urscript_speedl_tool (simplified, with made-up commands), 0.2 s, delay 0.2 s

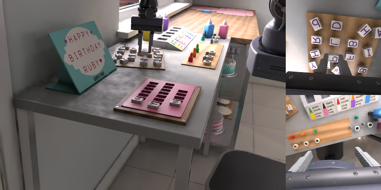R 327 52 1337, 0 100 0, 48 0 88, 110. L 25 279 1097, 0 100 0, -100 0 3, 25. Camera 322, 2 39 92, 100 -6 0

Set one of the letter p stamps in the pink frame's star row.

right: speedl(in_tool([0.000, 0.000, 0.000, 0.00, 0.00, 0.00]), a=5)
right: rq_move(0)
left: speedl(in_tool([0.151, -0.005, -0.058, 0.00, 0.00, 0.13]), a=5)
left: rq_move(218)
